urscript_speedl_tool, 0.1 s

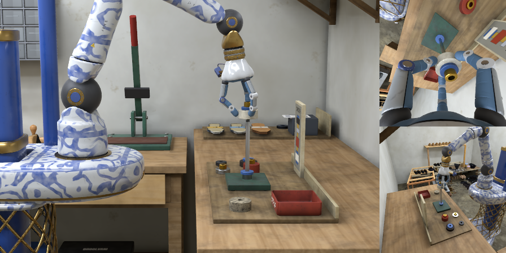R 151 227 1647, 16 99 0, 99 -16 5, 47, tips 0 -21 145, 33 16 146, -33 17 146. Base. Camera 457, 0 16 99, 100 0 0

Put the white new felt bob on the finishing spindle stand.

speedl(in_tool([-0.002, -0.004, 0.026, 0.00, 0.00, 0.00]), a=5)
rq_move(198)
set_thumb([0.000, 0.000, 0.000])
set_index([0.000, 0.000, 0.000])
set_middle([0.000, 0.000, 0.000])
set_base([0.000, 0.000, 0.00])
